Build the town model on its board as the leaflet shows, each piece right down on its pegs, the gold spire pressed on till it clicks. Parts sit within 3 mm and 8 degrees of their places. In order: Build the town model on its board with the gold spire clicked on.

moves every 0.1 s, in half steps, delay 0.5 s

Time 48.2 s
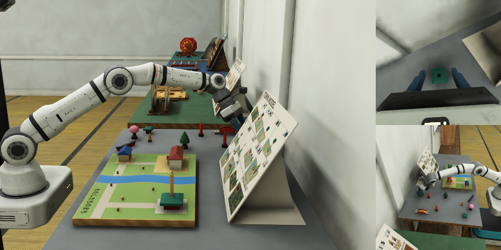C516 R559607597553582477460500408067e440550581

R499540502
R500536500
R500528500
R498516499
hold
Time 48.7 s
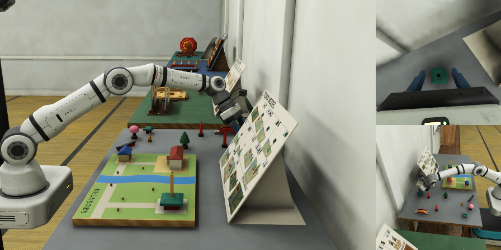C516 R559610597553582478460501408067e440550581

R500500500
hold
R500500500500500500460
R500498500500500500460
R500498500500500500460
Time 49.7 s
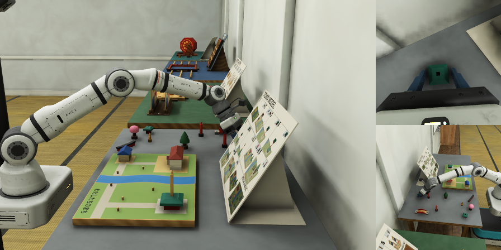C516 R559618597553582478460501408059e441552581

hold
R500500500500500500500
hold
hold
hold
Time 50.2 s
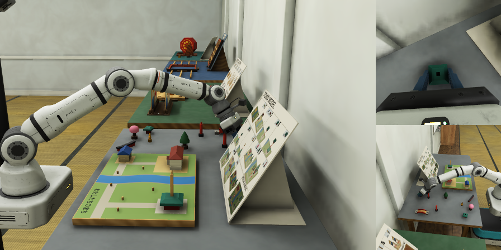C516 R559618597553582477460500408046e441552581

R498476499
R496450498
R487426495501498498500
R473422487
R444430476500496500500
R422444464499494502500
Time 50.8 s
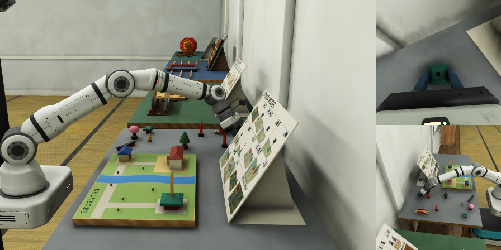C516 R559618597553582477460500408046e441552581

R409460450500492500500
R411474438502492501500
R419480424501492503500
R430482412499492502500
R441480404499492502500
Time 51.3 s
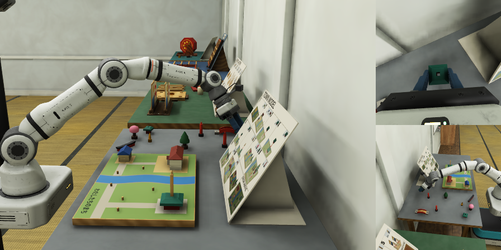C516 R553603595554582478462500408046e434540579

R447482401500492500500
R454482397500492500500
R455482395500492500500
R460480394499492502500
R462480395499492502500
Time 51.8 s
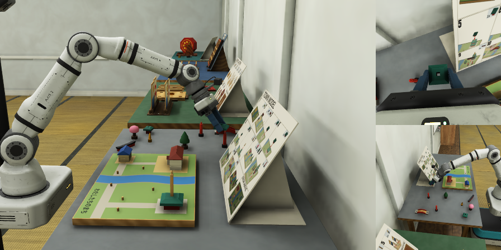C516 R532595578555582482469501405046e414519567

R463480393500492500500
R463482393500492500500
R463482393500492500500
R462482395499492502500
R463482393499492502500
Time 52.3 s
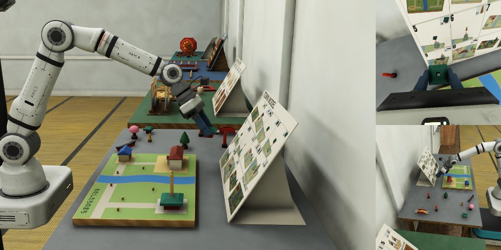C516 R520591551556582487476501403046e400510556

R463482393498490499500
R463482393498490499500
R463482393500492500500
R463484393500492500500
R463488393499492502500
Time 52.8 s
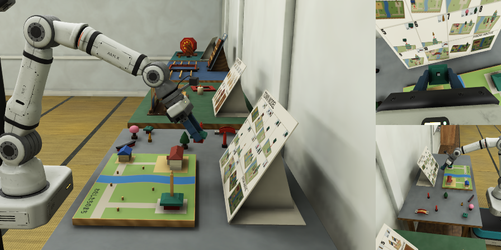C516 R511586524557582491483501401046e391507547

R464490398497492501500
R467494407500494500500
R471502420500494500500
R476512435
R487522461
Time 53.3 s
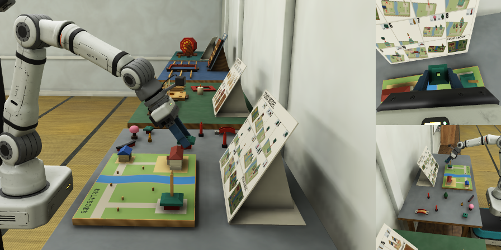C516 R501581494558582497492501400046e388507537

R494528481500498500500
R498520495
hold
hold
hold
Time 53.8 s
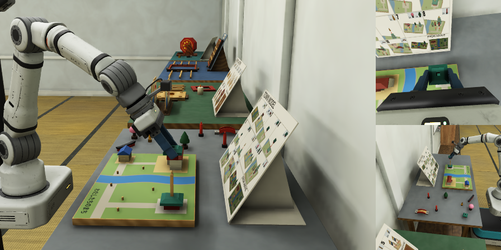C516 R494582473558582499497501400046e389510529

hold
R502504501
R503510499500502500500
R503512499
R502510501
R500508500
R500510500
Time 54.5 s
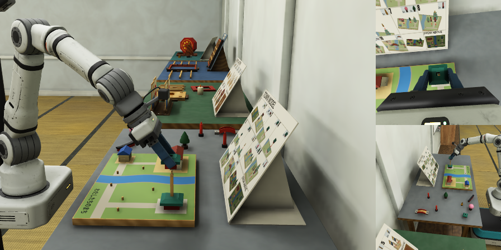C516 R493585472558582500498501400046e390510528

R500510500
R500510500
R500510500
R500510500
R500510500
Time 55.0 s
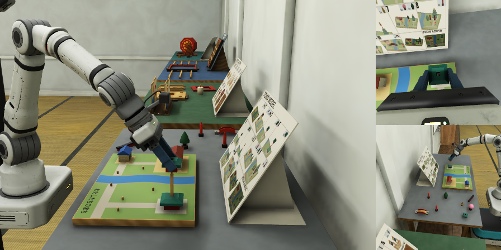C516 R494588472558582499497501400046e391510528

R500510500
R500510500
hold
R500500500
hold
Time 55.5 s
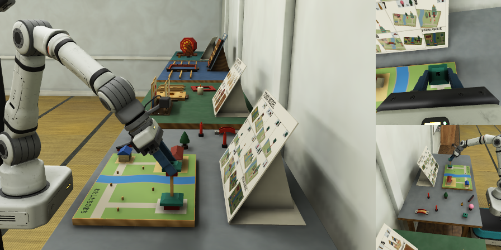C516 R494590472558582499497501400046e392511527

R500502500
R500516500
R500534500
R502542501
R502542501
R502538501
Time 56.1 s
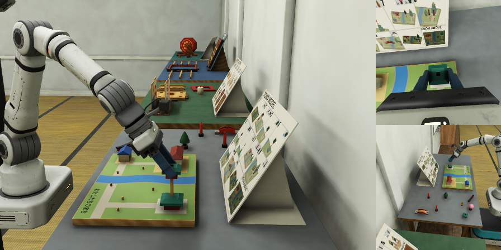C516 R494592472558582499497501400046e392511527

R502532501
R502524501
R502522501
R502514501
hold
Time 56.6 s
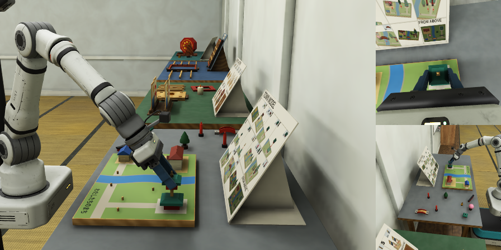C516 R494600472558582499497501400046e394512525

hold
R500500500
hold
hold
hold
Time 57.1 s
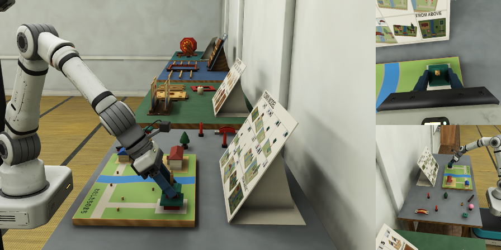C516 R494605472558582499497501400046e396513524

R500500500500500500515
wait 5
R500476500
R500450500
R499424502
R499414506500498500500
R497414519500496500500
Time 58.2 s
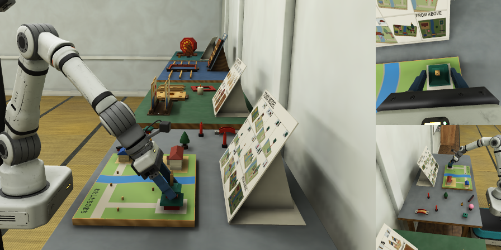C516 R494605472558582499497501400061e396513524

R493426537500492500495
R488454568500486500500
R485478594500480500500
R482498611499476502500
R481508617499474502500
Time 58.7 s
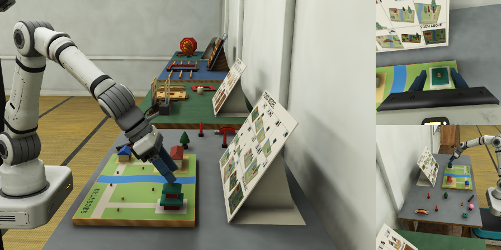C516 R494590473558582500498501400061e390510529

R480512619499474502500
R479514618501474503500
R479514618501474503500
R478514620501474503500
R478512620500474500500
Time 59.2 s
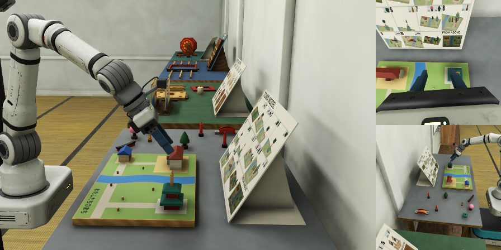C516 R490582494557582508513500401056e382505539

R479512618500474500500
R480512619499474502500
R480512619501474503500
R479512618501474503500
R477514617501474503500
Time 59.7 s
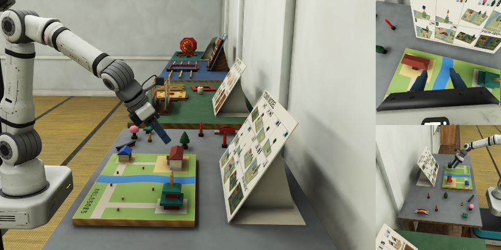C516 R484585524552583519535500406056e373503548

R478512620499474502500
R478512620499474502500
R479512618500474500500
R479514618500474500500
R479514618499474502500
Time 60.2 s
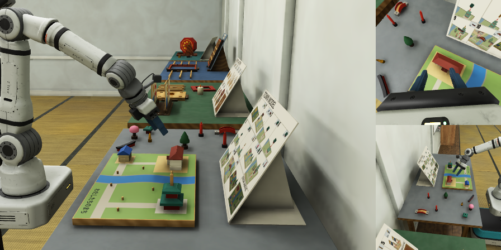C516 R479588551547584529553500415056e368502552

R480512619499474502500
R480512619501474503500
R478512620501474503500
R479512618499474502500
R479512618500474500500
